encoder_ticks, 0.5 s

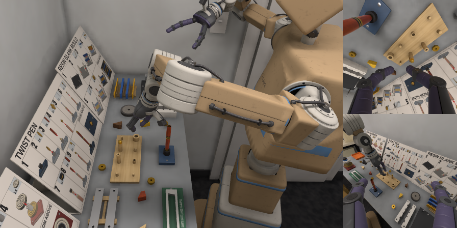R joints 83 57 -41 137 -66 -3 -151, 401 -139 382, 55 70 -45, 80 -60 4, 126, tips 0 -74 146, 0 74 147. L joints 108 19 -113 97 -57 -1 51, 477 123 146, 31 -18 -93, 48 88 -1, 24, tips 0 21 146, 0 -19 146. Torso joints 579. Base. Camera 231 809 784, 15 -77 -62, -97 -25 7
2988,2699,1577,3607,1293,2016,324,126,0,-74,146,0,74,147,3282,2265,757,3157,1404,2034,2623,24,0,21,146,0,-19,146,579,0,0,2048

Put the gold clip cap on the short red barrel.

2987,2700,1578,3609,1295,2016,324,126,0,-74,146,0,74,147,3199,2207,689,2909,1497,2098,2460,24,0,21,146,0,-19,147,580,0,0,2048
